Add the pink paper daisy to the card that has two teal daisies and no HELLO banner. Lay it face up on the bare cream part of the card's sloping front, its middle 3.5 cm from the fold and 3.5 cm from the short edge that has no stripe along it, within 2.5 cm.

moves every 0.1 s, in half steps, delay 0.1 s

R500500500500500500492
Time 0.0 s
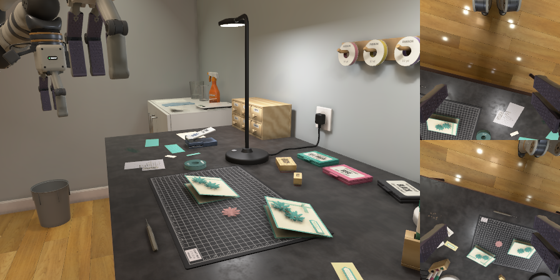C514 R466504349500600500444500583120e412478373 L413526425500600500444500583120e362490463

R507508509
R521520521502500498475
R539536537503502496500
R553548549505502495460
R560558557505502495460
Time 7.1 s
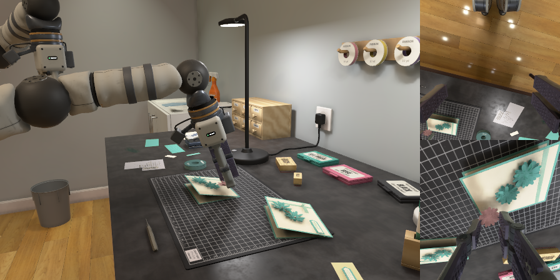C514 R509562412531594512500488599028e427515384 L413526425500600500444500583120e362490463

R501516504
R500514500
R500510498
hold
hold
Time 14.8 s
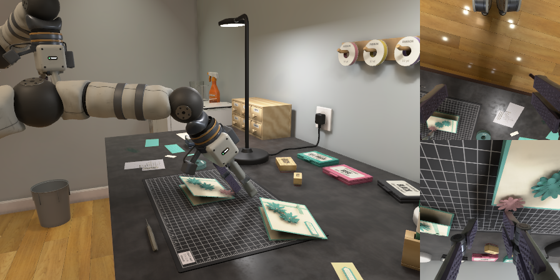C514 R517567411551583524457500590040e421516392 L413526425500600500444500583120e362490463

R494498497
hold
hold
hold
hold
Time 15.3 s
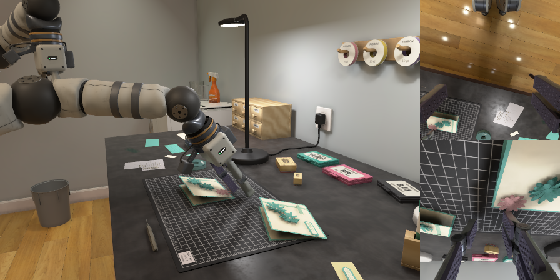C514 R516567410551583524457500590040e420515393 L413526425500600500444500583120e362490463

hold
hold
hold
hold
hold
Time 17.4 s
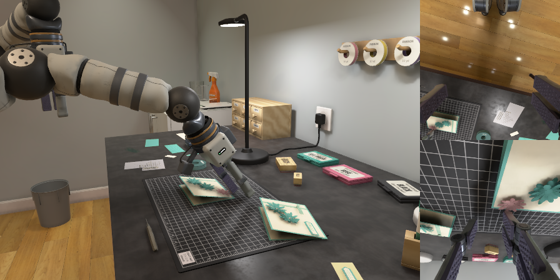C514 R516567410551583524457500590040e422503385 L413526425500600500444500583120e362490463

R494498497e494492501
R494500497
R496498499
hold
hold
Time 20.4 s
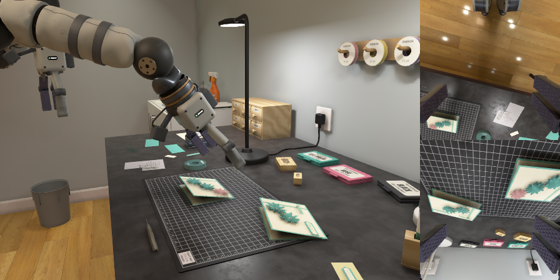C514 R506546396551583524458500591120e411483380 L413526425500600500444500583120e362490463

hold
hold
hold
hold
hold
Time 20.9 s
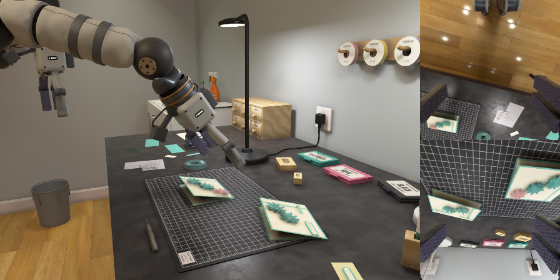C514 R506546396551583524458500591120e411483380 L413526425500600500444500583120e362490463

done
